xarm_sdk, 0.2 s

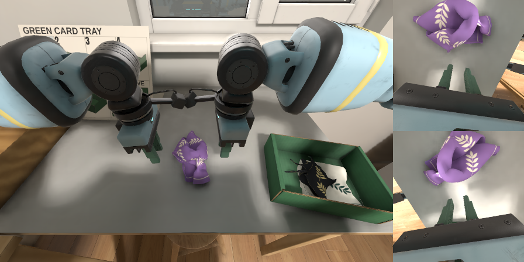R 475 -70 848, 0 -1 -100, 100 1 0, 25. L 464 101 843, -1 -11 -99, -100 -1 1, 28. Base. Head 0 46. Camera 242 0 1149, 70 0 -72, 0 -100 0
right.set_servo_cartesian([475.3, -69.6, 848.5, 179.8, 0.5, 90.4])
right.set_gripper_position(191)
left.set_servo_cartesian([464.1, 100.5, 843.1, 179.3, -6.5, -89.5])
left.set_gripper_position(216)
base.move(0.0, 0.0, 0.0)
head.move(-0.1, 45.8)

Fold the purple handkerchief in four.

left.set_servo_cartesian([484.1, 88.0, 833.4, 179.8, -3.5, -89.6])
left.set_gripper_position(193)
base.move(0.0, -0.1, 0.0)
